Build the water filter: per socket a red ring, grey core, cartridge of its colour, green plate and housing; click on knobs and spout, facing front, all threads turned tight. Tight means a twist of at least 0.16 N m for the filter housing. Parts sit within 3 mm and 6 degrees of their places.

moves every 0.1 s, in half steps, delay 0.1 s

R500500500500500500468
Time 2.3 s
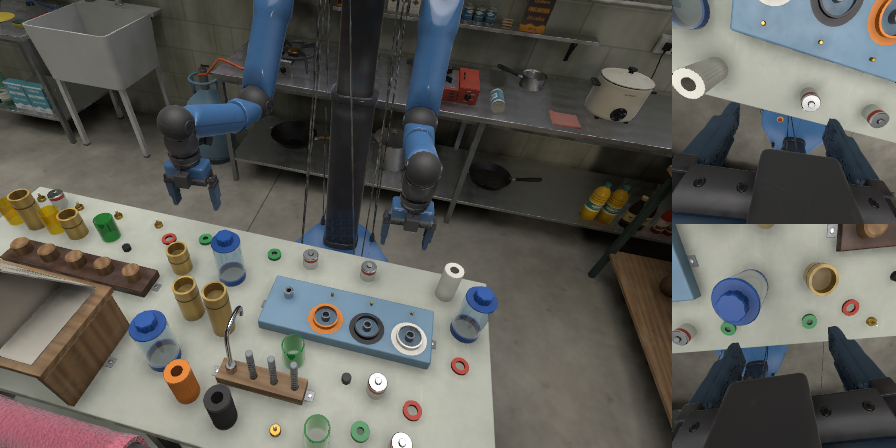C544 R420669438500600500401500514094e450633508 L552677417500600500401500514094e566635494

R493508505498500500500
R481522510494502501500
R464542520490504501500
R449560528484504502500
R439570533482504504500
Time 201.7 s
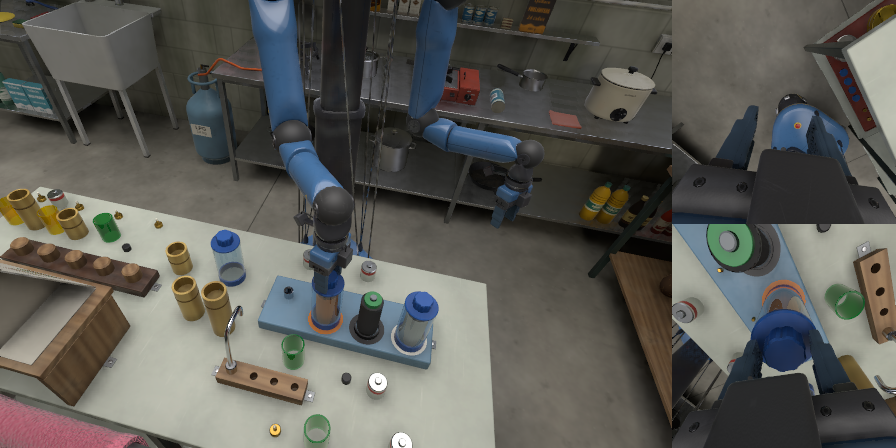C544 R505679388500600500467500406054e479632463 L637695460504600493415500447056e574645516

R500500500500398500500
R500500500500398500500
R500500500500398500500
R500500502500398500500
R500500502498396500500
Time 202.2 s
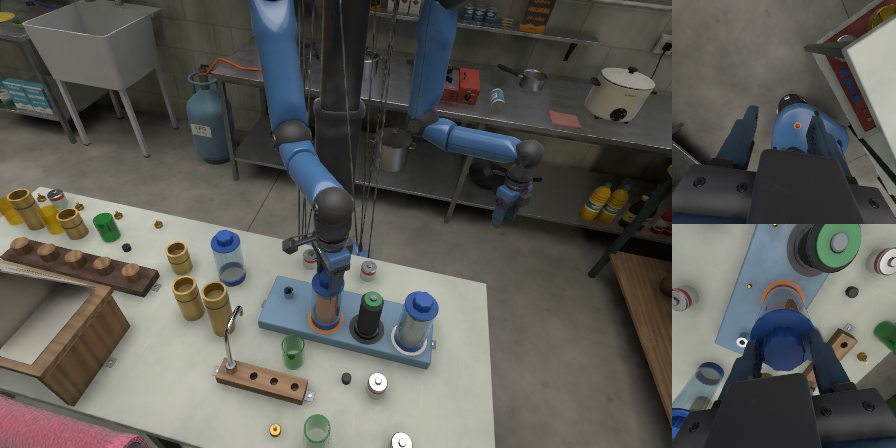C544 R505679388500600500551500414054e479632462 L637695460504600493415500447056e574645516

R498500500498396500500
R498498500500398500500
R500498500500398500500
R500500500500404500500
R500500500500440500500
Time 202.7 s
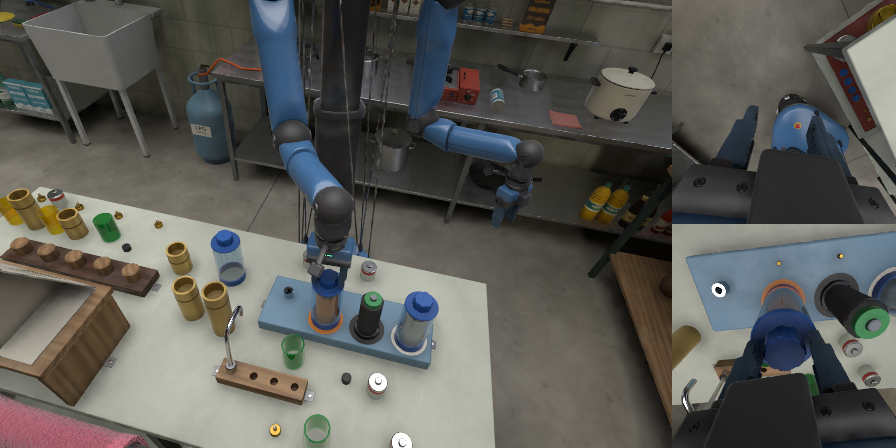C544 R505679388500600500600500494054e479632462 L637695460504600492415500447056e574645516

hold
R500500500500498500500
R500500500500500500460
R500498502500500500460
R500498502500500500460
R500500500
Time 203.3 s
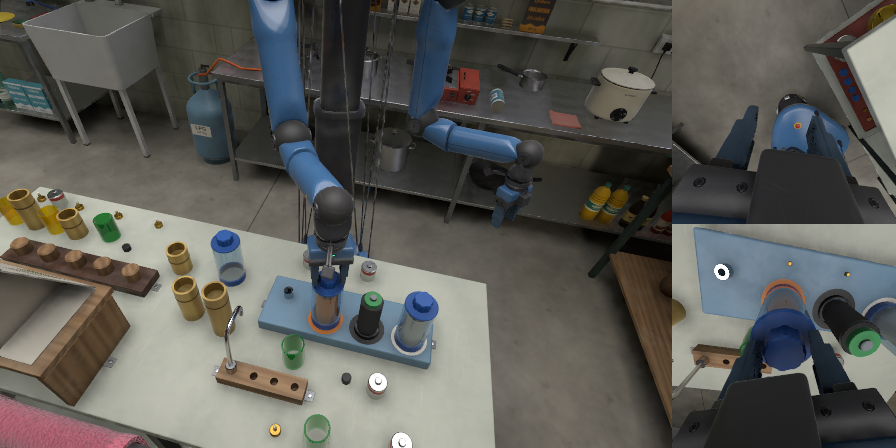C544 R505679388500600500599500511047e479632462 L637695460504600493415500447056e574645516

R500500500500500500460
R500500500500500500490
R500500500500508500490
R500500500500544500490
R500500500500582500500
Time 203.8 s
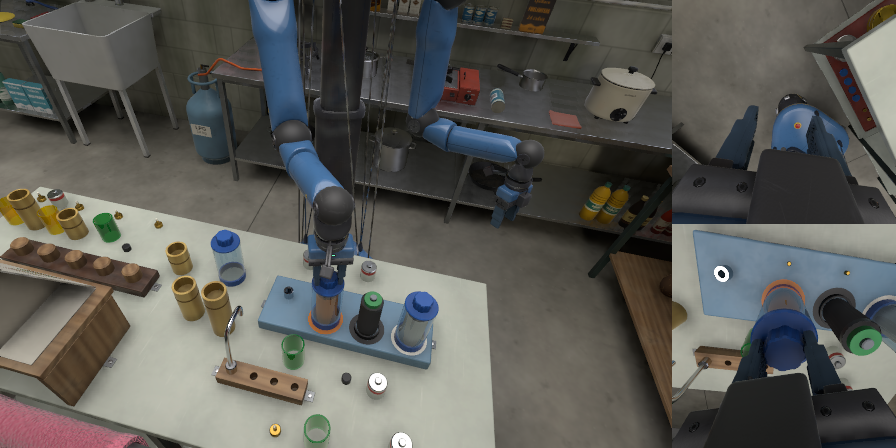C544 R505679388500600500600500505043e479632462 L637695460504600492415500447056e574645516

R500500500500598500500
R500500500500602500500
R500500500500604500500
R500500500500602500500
R500500500500602500500
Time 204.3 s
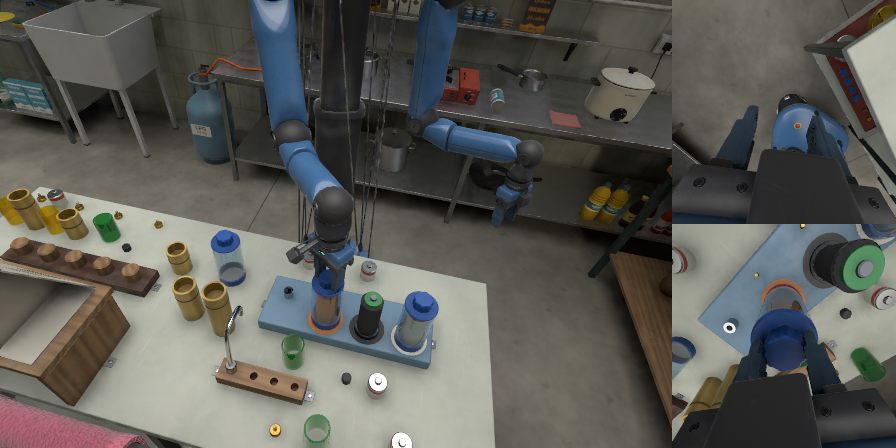C544 R505679388500600500556500417043e479632463 L637695460504600492415500447056e574645516

R500500500500604500500
R500500500500602500500
R500500500500602500500
R500500500500604500500
R500502500500604500500
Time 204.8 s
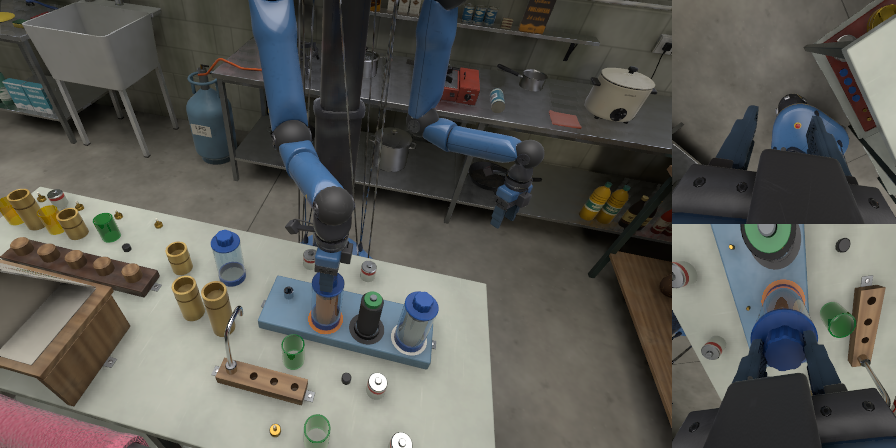C544 R505679388500600500471500404043e479632463 L637695460504600492415500447056e574645516

R500502500500602500500
R500502500500602500500
R500502500500602500500
R500502500500602500500
R500502500500604500500
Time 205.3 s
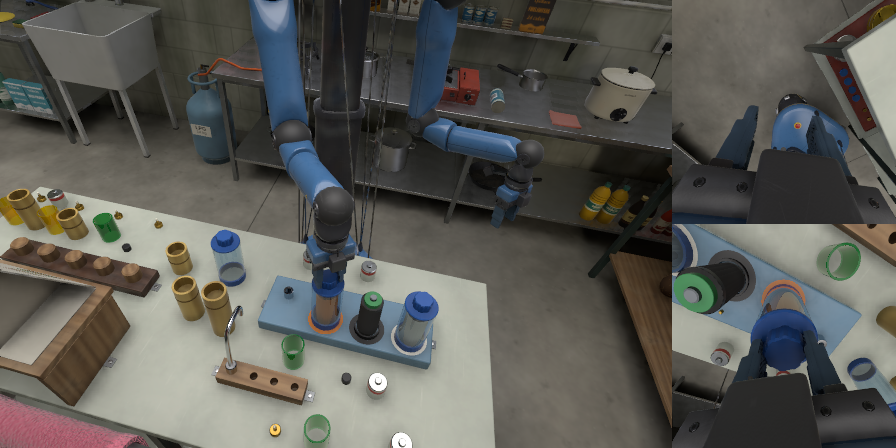C544 R505679388500600500405500469043e479632463 L637695460504600492415500447056e574645516

R500502500500604500500
R500502500500602500500
R500502500500602500500
R500502500500602500500
R500502500500602500500
